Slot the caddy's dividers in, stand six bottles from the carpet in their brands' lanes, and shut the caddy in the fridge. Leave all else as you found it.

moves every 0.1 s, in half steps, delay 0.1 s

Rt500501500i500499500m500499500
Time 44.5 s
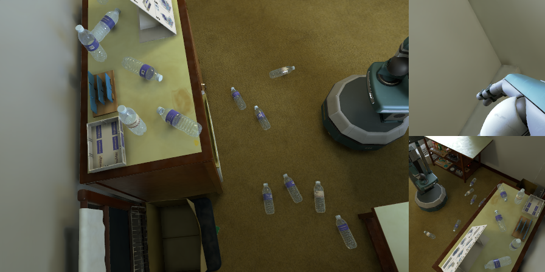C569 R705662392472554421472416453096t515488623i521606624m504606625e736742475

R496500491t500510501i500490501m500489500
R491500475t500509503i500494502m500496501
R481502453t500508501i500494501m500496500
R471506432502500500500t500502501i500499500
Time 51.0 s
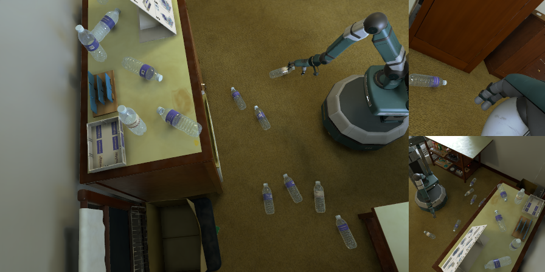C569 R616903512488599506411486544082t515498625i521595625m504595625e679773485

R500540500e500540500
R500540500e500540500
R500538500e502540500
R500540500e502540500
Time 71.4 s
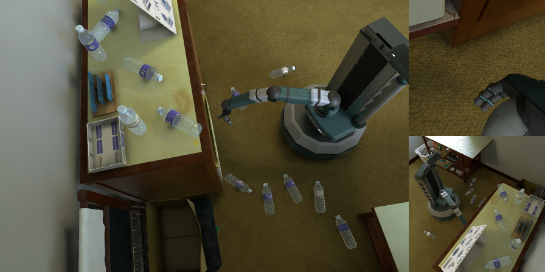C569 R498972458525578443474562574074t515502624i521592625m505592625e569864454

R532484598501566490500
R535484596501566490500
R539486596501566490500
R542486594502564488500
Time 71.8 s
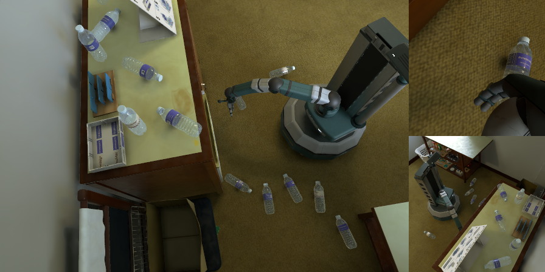C569 R505969479500578438517561577074t515502624i521592625m505592625e573860465

R546490594502564488500
R546494594502564488500
R548498594503564486500
R550504595503564486500
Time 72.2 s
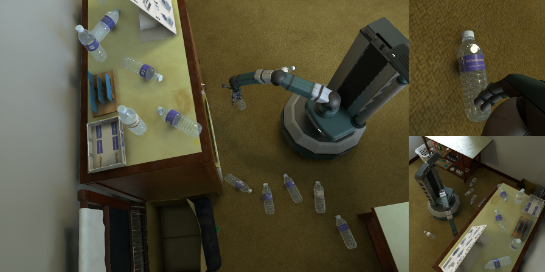C569 R514967501478580445557557559074t515502624i521592625m505592625e578859477

R546508587503560486500
R541512577504552489500
R530510555503538492500
R520506534502524494500
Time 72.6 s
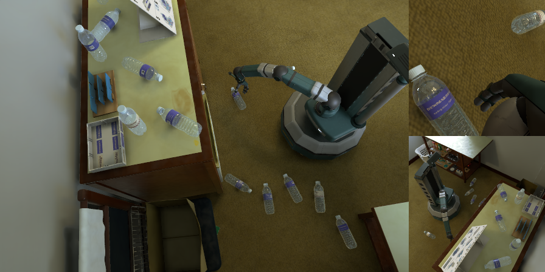C569 R523969518465584457580550533074t515502624i521592625m505592625e582863486

R509504516501512496500
hold
hold
hold
R498500499
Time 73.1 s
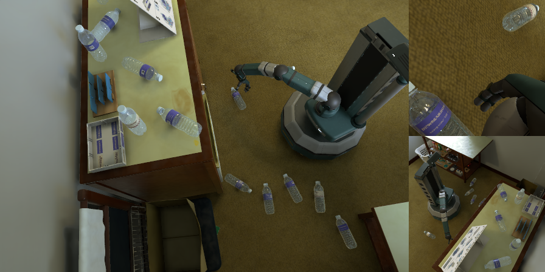C569 R524970521464584460582549529074t515502624i521592625m505592625e583864487

hold
R498504499
R497510497
R495522496501500503500
R494534494503500503500
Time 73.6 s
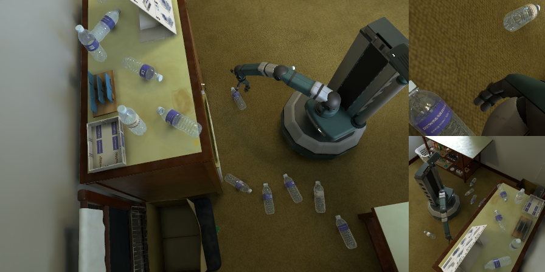C569 R524971520464584460582549529074t515502624i521592625m505592625e582866486

R491546490503500503500
R489554488503498503500
R487554487503498503500
R486548487503498503500
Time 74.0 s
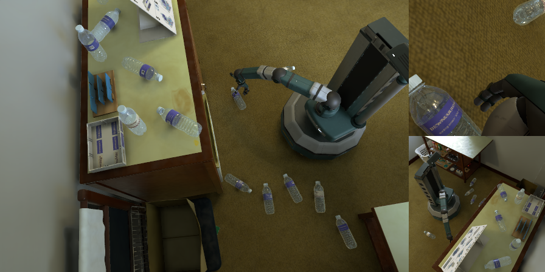C569 R521982518463584461581550531074t515502624i521592625m505592625e581875485

R486542487503498503500
R487532487501498503500
R491522490
R493516496500498500500
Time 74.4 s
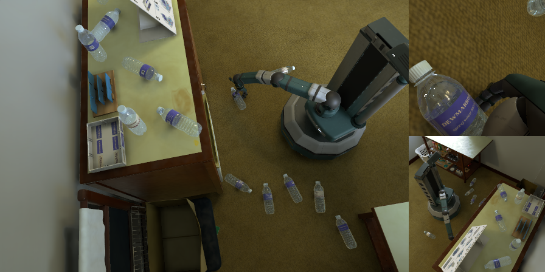C569 R518990515462584461580551533074t515502624i521592625m505592625e580882483

R497508497
R499508497
hold
Ri500497501
